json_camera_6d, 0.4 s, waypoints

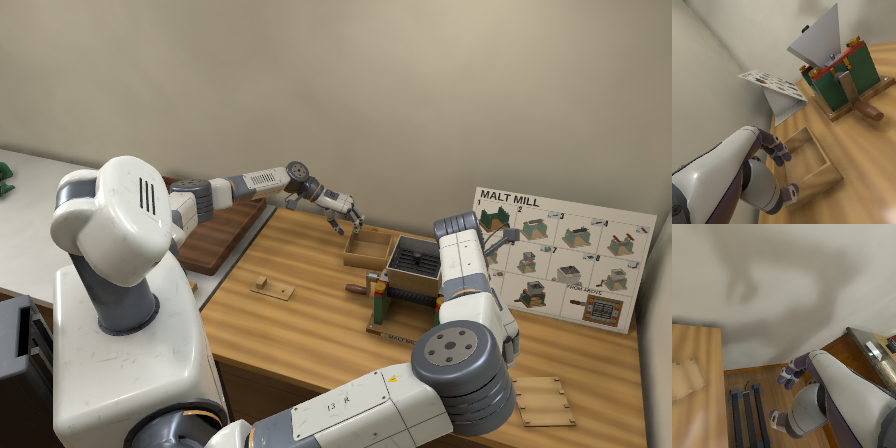R 270 222 909, 4 77 63, 45 55 -70, 35, tips 15 22 125, 24 72 125, 6 72 126, -10 41 66, -21 39 60. L 36 19 1507, 33 78 53, -91 11 41, 32, tips 15 -24 124, 24 -70 126, 6 -70 125, -10 -40 66, -22 -39 60. Base. Camera 1780, -3 -78 -63
{"right": {"position": [0.270, 0.222, 0.909], "rotation": [0.893, -0.308, 0.327, 0.448, 0.553, -0.703], "gripper": 0.035, "thumb": [0.015, 0.022, 0.125], "index": [0.024, 0.072, 0.125], "middle": [0.006, 0.072, 0.126], "ring": [-0.010, 0.041, 0.066], "little": [-0.021, 0.039, 0.060]}, "left": {"position": [0.036, 0.019, 1.507], "rotation": [-0.262, 0.617, -0.742, -0.906, 0.109, 0.410], "gripper": 0.032, "thumb": [0.015, -0.024, 0.124], "index": [0.024, -0.070, 0.126], "middle": [0.006, -0.070, 0.125], "ring": [-0.010, -0.040, 0.066], "little": [-0.022, -0.039, 0.060]}, "base": [0.000, 0.000, 0.000]}

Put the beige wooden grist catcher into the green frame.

{"right": {"position": [0.269, 0.222, 0.909], "rotation": [0.893, -0.308, 0.327, 0.448, 0.553, -0.703], "gripper": 0.035, "thumb": [0.015, 0.021, 0.125], "index": [0.024, 0.072, 0.126], "middle": [0.006, 0.072, 0.125], "ring": [-0.010, 0.041, 0.066], "little": [-0.021, 0.039, 0.060]}, "left": {"position": [0.037, 0.025, 1.512], "rotation": [-0.262, 0.617, -0.742, -0.905, 0.109, 0.410], "gripper": 0.027, "thumb": [0.015, -0.029, 0.123], "index": [0.024, -0.067, 0.125], "middle": [0.006, -0.068, 0.124], "ring": [-0.010, -0.040, 0.067], "little": [-0.021, -0.039, 0.060]}, "base": [0.000, 0.000, 0.000]}
